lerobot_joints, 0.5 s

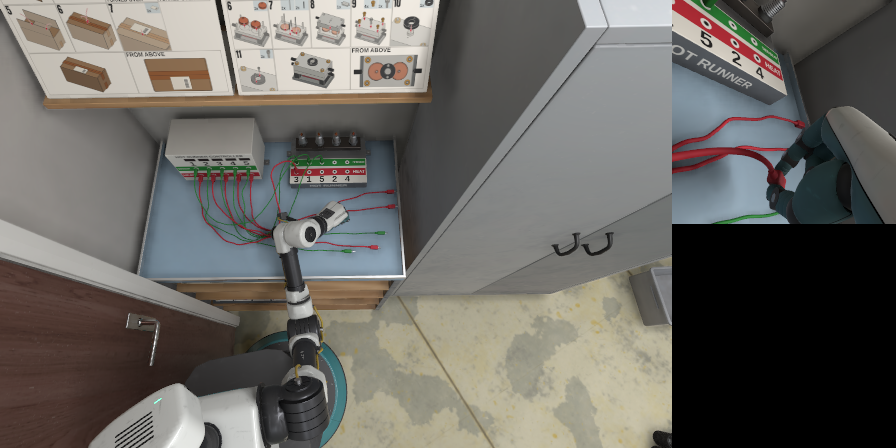R joints 28 1 98 -40 -90 25, 519 -354 968, -2 -32 -95, 73 -65 21, 1, tips 15 36 123, 16 59 124, 7 46 62, -10 43 55, -22 42 50. Torso joints 354. Base. Camera 99 -282 2094, 34 -5 -94, -19 -98 -1
{"j1.pos": 27.6, "j2.pos": 0.6, "j3.pos": 98.1, "j4.pos": -40.1, "j5.pos": -90.0, "j6.pos": 25.2, "grip.pos": 1, "thumb_x.pos": 15.2, "thumb_y.pos": 36.1, "thumb_z.pos": 122.8, "index_x.pos": 15.9, "index_y.pos": 59.4, "index_z.pos": 124.5, "middle_x.pos": 6.9, "middle_y.pos": 45.6, "middle_z.pos": 62.4, "ring_x.pos": -10.3, "ring_y.pos": 43.5, "ring_z.pos": 55.5, "little_x.pos": -22.4, "little_y.pos": 42.0, "little_z.pos": 50.3, "t1.pos": 353.8, "forward.pos": 0.0, "left.pos": 0.0, "turn_left.pos": 0.0}

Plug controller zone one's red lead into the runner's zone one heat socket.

{"j1.pos": 41.7, "j2.pos": 0.2, "j3.pos": 79.3, "j4.pos": -30.2, "j5.pos": -79.7, "j6.pos": 49.7, "grip.pos": 0, "thumb_x.pos": 19.2, "thumb_y.pos": 64.2, "thumb_z.pos": 110.3, "index_x.pos": 21.4, "index_y.pos": 31.5, "index_z.pos": 110.3, "middle_x.pos": 6.9, "middle_y.pos": 45.7, "middle_z.pos": 62.4, "ring_x.pos": -10.4, "ring_y.pos": 43.7, "ring_z.pos": 55.3, "little_x.pos": -21.7, "little_y.pos": 42.0, "little_z.pos": 50.9, "t1.pos": 353.8, "forward.pos": -0.1, "left.pos": 0.1, "turn_left.pos": 0.0}
